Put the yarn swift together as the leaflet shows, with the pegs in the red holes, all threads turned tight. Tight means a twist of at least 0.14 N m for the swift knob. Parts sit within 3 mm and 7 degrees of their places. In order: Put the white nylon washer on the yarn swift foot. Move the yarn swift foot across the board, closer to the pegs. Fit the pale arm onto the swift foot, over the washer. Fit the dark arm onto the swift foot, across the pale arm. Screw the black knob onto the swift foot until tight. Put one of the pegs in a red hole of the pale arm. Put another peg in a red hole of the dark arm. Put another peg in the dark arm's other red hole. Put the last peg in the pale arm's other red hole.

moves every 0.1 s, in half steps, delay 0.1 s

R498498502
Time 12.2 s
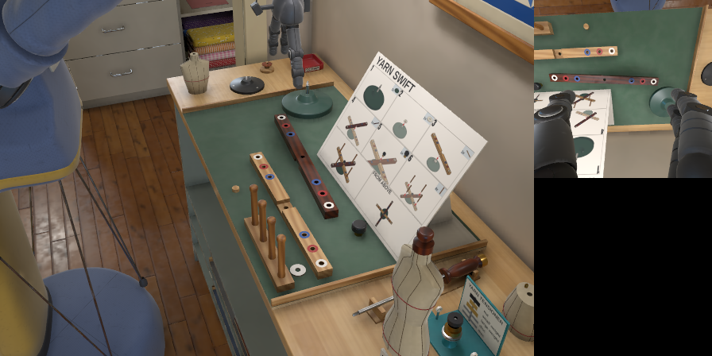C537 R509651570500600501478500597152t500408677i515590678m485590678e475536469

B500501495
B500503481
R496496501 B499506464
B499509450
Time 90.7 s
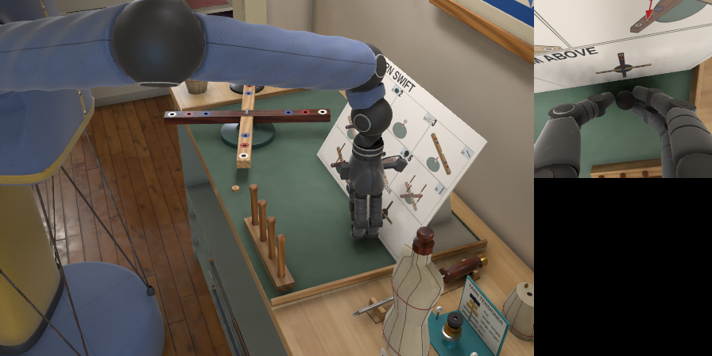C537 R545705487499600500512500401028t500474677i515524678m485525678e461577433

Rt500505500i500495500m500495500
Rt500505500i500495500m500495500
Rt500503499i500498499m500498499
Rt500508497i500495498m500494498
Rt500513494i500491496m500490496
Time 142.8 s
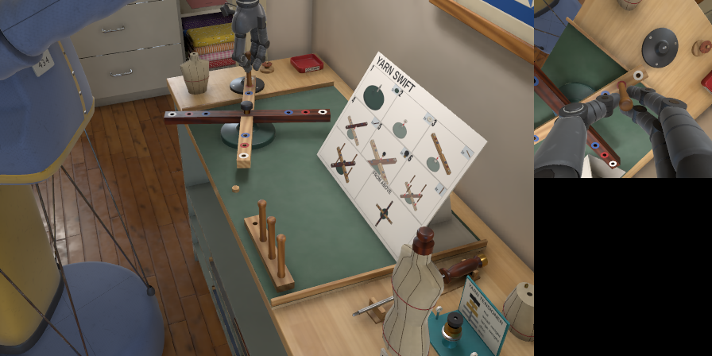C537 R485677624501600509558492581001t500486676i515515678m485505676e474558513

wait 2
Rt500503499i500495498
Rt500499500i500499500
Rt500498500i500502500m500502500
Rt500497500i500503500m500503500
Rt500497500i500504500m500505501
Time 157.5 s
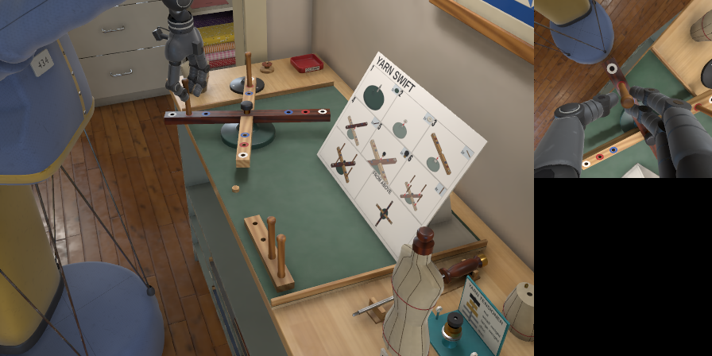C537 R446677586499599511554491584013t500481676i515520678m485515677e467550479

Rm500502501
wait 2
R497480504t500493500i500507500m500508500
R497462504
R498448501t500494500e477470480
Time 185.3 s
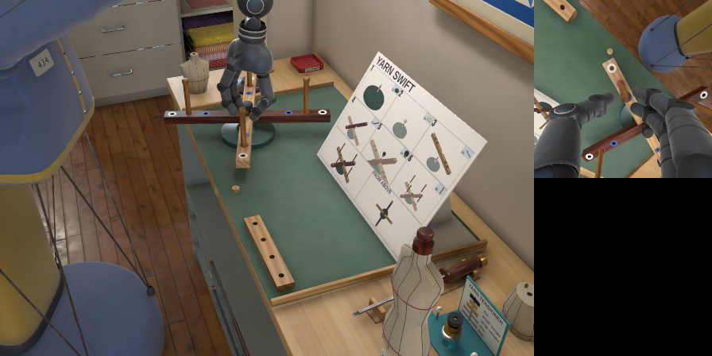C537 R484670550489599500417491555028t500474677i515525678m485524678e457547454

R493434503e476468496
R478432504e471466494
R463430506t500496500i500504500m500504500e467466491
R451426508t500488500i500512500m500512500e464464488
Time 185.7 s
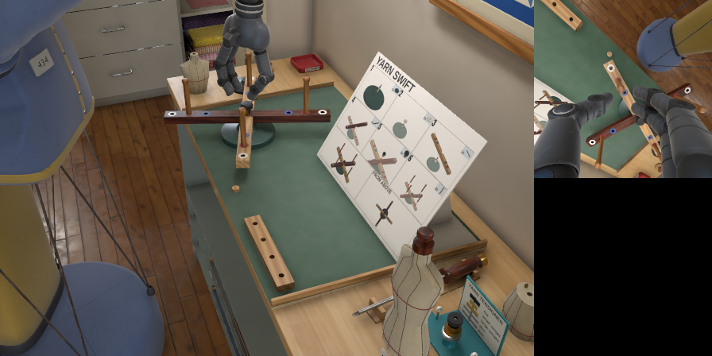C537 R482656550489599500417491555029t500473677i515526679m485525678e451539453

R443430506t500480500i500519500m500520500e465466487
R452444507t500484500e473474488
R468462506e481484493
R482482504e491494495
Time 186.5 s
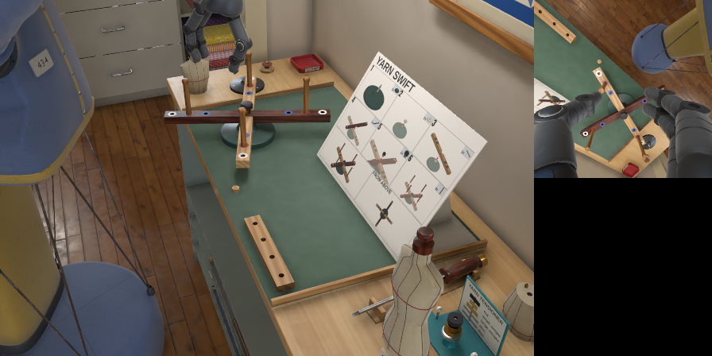C537 R469639552489599500417491555069t500454677i515545678m485545678e441530450

hold
hold
hold
hold
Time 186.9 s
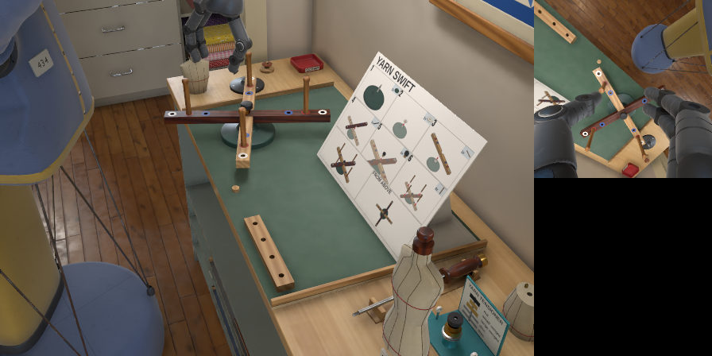C537 R469639552489599500417491555069t500453677i515545678m485545678e441530450

hold
hold
hold
hold
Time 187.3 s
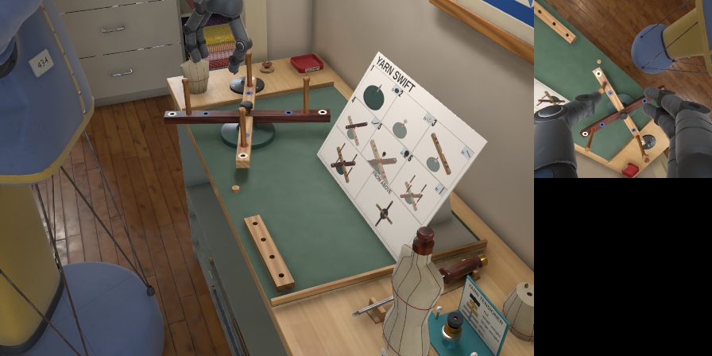C537 R469639552489599500417491555069t500453677i515545678m485545678e441530450

done
